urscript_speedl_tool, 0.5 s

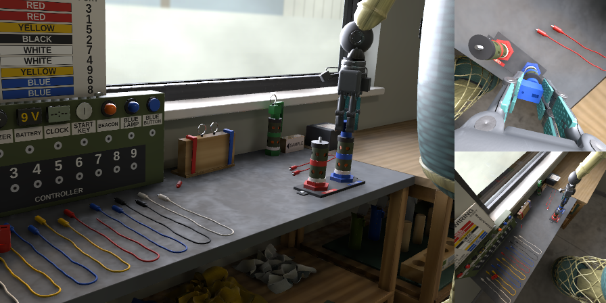R 340 254 1376, -1 100 0, 43 0 90, 36. Base. Camera 423, 1 24 97, 100 -5 0

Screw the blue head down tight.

speedl(in_tool([0.005, 0.005, 0.001, 0.01, 0.02, 2.02]), a=5)
rq_move(195)
set_base([0.000, 0.000, 0.000])
